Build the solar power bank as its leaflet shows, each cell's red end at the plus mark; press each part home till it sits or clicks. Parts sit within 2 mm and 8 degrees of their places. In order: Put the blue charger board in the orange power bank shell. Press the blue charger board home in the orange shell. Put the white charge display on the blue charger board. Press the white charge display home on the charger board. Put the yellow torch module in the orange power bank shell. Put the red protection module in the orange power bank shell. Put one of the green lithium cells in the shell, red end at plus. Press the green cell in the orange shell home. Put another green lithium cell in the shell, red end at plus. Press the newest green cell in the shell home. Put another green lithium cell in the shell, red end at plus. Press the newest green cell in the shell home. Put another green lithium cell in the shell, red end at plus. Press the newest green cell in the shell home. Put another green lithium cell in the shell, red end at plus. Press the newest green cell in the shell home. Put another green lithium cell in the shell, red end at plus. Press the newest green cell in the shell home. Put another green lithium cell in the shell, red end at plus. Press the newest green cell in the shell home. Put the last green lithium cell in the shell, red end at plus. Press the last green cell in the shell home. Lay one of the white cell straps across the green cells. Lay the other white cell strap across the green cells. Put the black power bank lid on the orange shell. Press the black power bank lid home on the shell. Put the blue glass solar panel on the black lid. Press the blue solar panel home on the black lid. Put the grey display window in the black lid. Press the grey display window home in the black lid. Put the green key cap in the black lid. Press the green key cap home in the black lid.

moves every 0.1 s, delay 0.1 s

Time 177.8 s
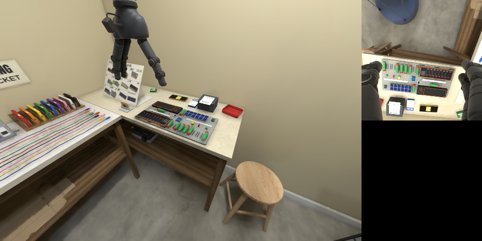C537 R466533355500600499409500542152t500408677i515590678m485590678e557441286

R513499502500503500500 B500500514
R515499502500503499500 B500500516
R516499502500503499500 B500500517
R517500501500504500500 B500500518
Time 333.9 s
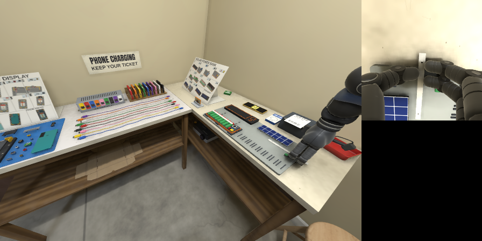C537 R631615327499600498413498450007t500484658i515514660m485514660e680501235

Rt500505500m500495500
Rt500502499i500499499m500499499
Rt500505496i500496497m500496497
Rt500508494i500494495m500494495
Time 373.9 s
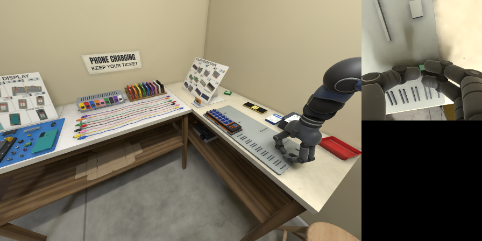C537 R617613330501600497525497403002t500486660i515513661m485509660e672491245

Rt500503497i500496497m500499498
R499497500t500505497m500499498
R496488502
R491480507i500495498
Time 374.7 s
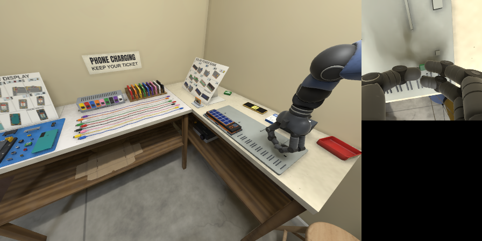C537 R605605341502600498525498403001t500487658i515514661m485508658e662483258

R450499542e467497553
R451499542e466499550
R452499541501499501500e465501547
R454499539501498501500e465502543
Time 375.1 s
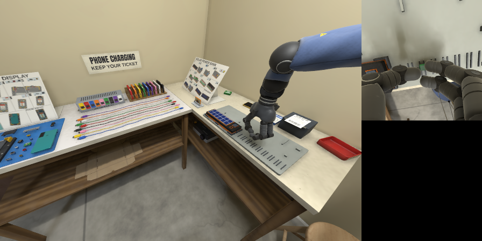C537 R585605359501600497527497404001t500487658i515514661m485508658e647482280

R460499534
R467500528
R476501520
R484502513
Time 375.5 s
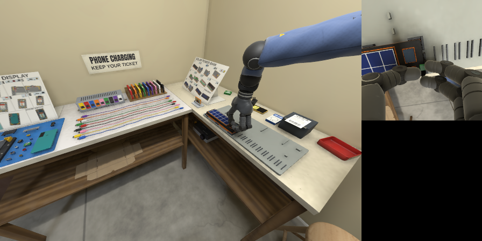C537 R571606372501600498528497404001t500487658i515514661m485508658e636482293

R491501506
hold
hold
hold
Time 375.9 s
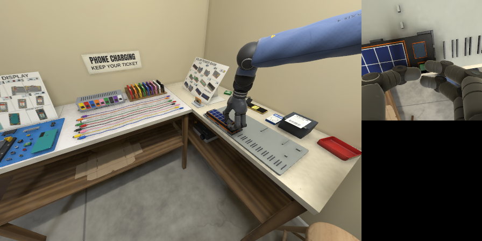C537 R569607373501600498528498404001t500487658i515514661m485508658e634483294

hold
R498501500500500499500t500503499i500493496
R498503501
R498503501500501499500
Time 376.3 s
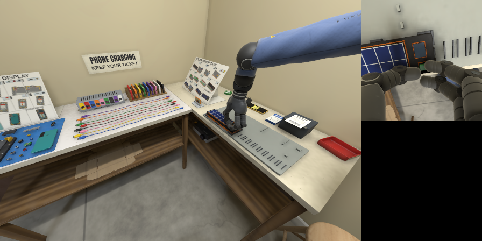C537 R569607374502600498528498404002t500487659i515514661m485508658e634483295

R499501500t500503499i500495498
R499500499t500501499i500498499
Rt500499500i500501500m500501500
R499499500t500497500i500502500m500503500
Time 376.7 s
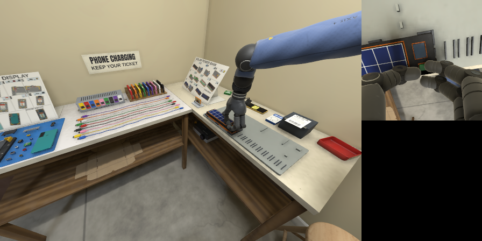C537 R569608374502600498527498404002t500487659i515514661m485508658e634484296

Rt500496500i500504500m500504500
Rt500495500m500507501
hold
Rt500497500
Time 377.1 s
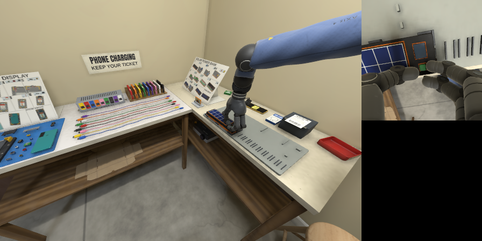C537 R569608374502600498527498404011t500482659i515517661m485514659e633484296

R499498499
R499495499
R499491499
R499492500m500501500
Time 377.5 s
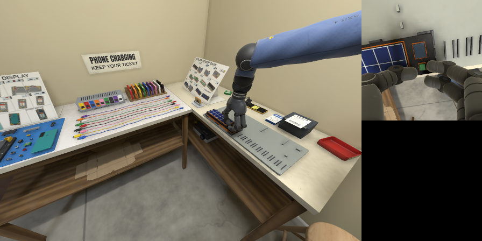C537 R569607373502600498527498404013t500481659i515518661m485515659e633483295

Rt500501500
Rm500501501
hold
R499499498
R501498495497500499500i500499499
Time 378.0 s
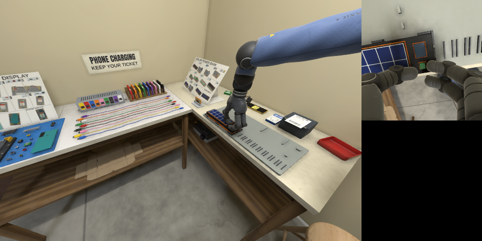C537 R569606374502600498527498404013t500482659i515518661m485517660e633483295

R505497492495500499500
R506498491494500499500
R506500491494500499500
R504501494
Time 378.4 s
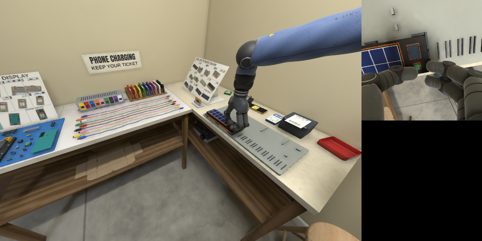C537 R571605370503600492527491404013t500482659i515517660m485517660e632482295

R501502497e498500502
R499503498
R498504499
R499505500
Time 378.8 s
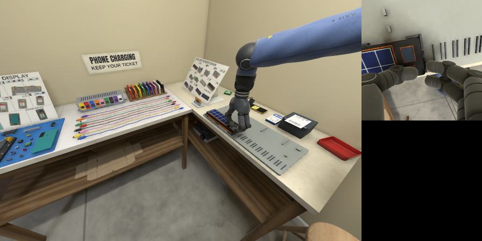C537 R572607369503599489527489404012t500482658i515517660m485517660e632482296

R499506500t500499501
R499505499
R499504498t500497503
hold
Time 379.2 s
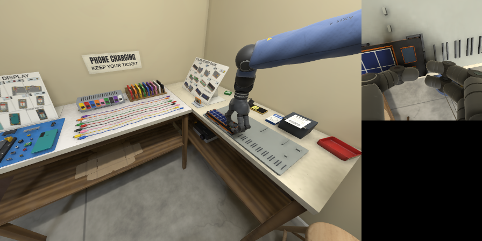C537 R572608370503599490527489404011t500484656i515517660m485517660e632483296

Rt500496504
R499501498t500496505
R499491498
R499477499t500491505i500505500m500505500
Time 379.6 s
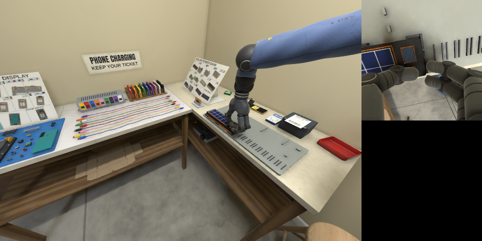C537 R572607369503599490527489404013t500481659i515517660m485517660e632482295

R500458499500500500500t500484501i500513500m500513500
R503443498502500500500t500482501i500521506m500521505e497472478
R512437496504500501500t500483509i500526518m500526518e504470468
R522442495505500502500t500477515i500523515m500523515e510473462
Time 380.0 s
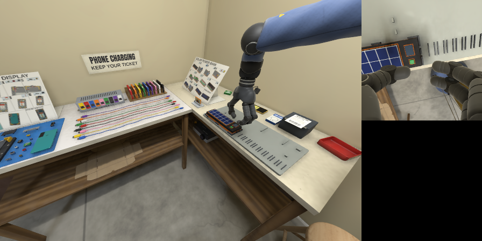C537 R575586369503600493527492404051t500463663i515536667m485536667e632471286

R533462494504500502500t500476513i500525511m500526511e511475461
R538483494504500501500t500473507i500526503m500527503e514485466
R532497495t500473502i500530501m500525501e517497477
R523502496502500500500t500471500i500524501m500527500e516504487
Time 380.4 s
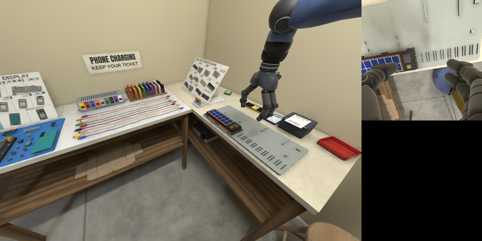C537 R589576367500600498527498404115t500431677i515569678m485568678e638464271

R512502498t500477500i500520500m500522500
Ri500513500
Rt500494500
hold
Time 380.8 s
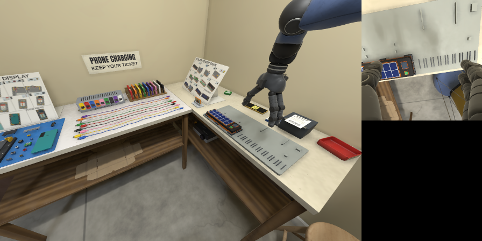C537 R592577366500600499527499404152t500408677i515590678m485591678e640465270

hold
hold
Rt500501500
hold
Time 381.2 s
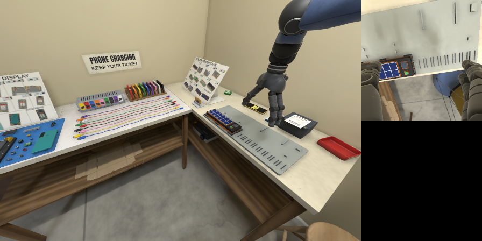C537 R592577366500600499527499404152t500408677i515591678m485591678e640465270

hold
hold
hold
hold
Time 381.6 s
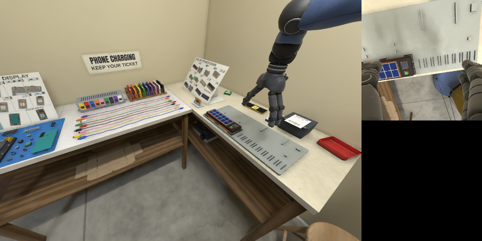C537 R592577366501600499527499404152t500408677i515591678m485591678e640465270

done
